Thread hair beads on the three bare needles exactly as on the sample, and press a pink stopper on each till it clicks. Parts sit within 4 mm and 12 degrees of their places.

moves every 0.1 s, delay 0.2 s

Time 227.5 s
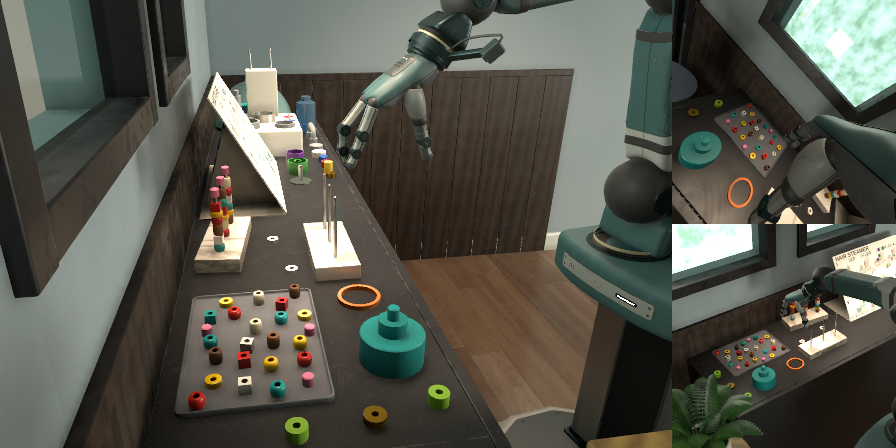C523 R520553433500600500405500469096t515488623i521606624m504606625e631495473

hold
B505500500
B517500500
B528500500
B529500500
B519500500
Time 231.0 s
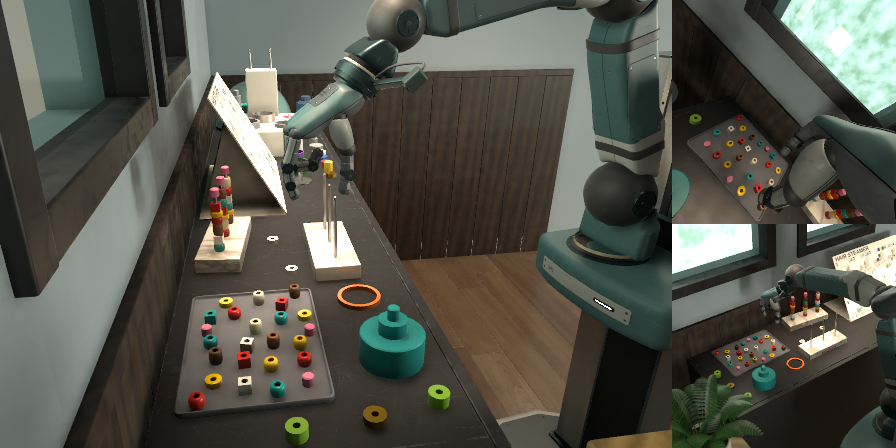C523 R494561420501600497404500471034t515511625i515576626m506544574e603498463

R479511486499501500500t500510500i500497500
R478512486498501500500t500501500i500496500
R478512486t500502500i500499500
R479512486499501500500t500502500i500498500
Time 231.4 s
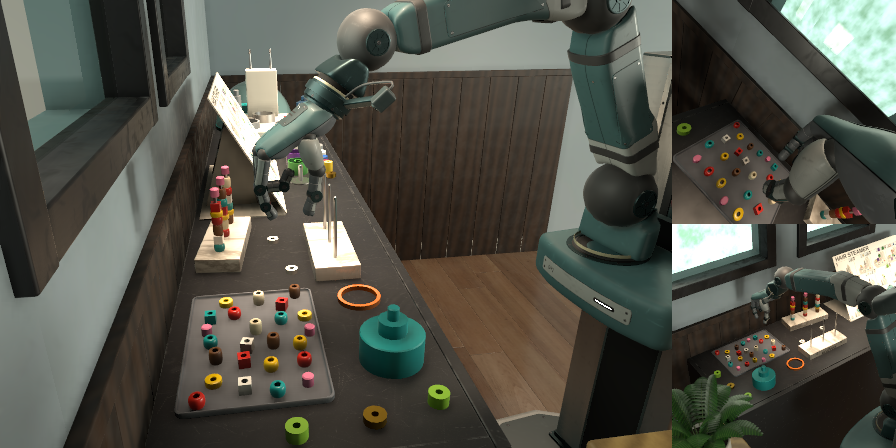C523 R485566414502600495404500472020t515521624i515568625m506543574e593502459

R479512486498501500500t500507499i500495499m500500498
R478512486498501500500t500501500i500499500m500501500
R479512486498501500500t500501500i500502500m500500501
R479513486m500500501
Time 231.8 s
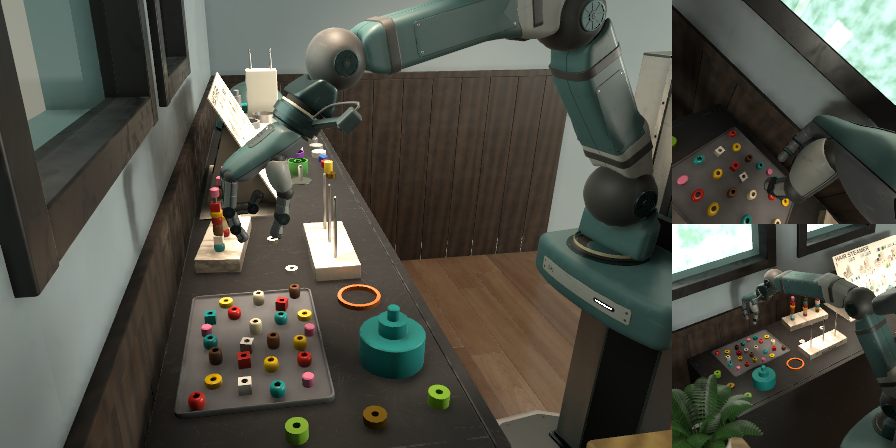C523 R475572408502600493404500473015t515525624i516565625m506543574e582508454

R480514487499501500500t500501500
R481515488498501500500
R486517491
R493517495
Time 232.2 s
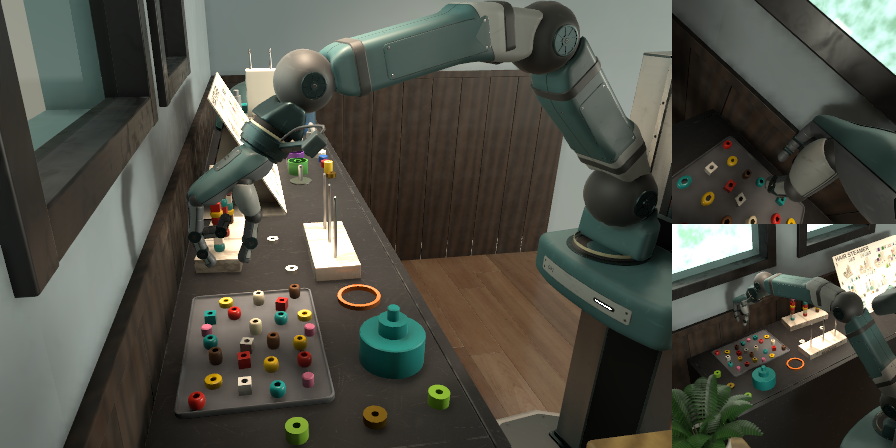C523 R466577401503600491403501474015t515526624i516567625m506544574e573516450

R497511499
hold
hold
hold
